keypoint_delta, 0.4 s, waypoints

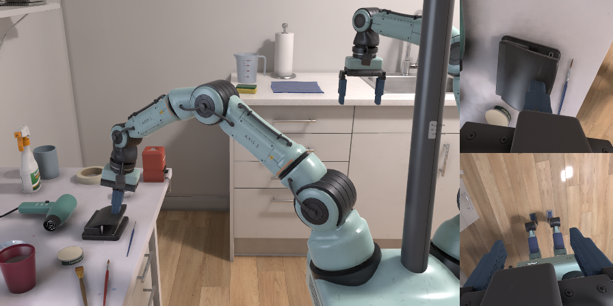R 376 329 1274, 0 100 0, 100 0 -2, 94. L -322 600 1122, -22 98 0, 98 22 -2, 0. Camera 670, 0 36 93, 100 0 0

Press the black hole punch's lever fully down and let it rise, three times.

R497500501501501500501500500 L499529500502500500502500500
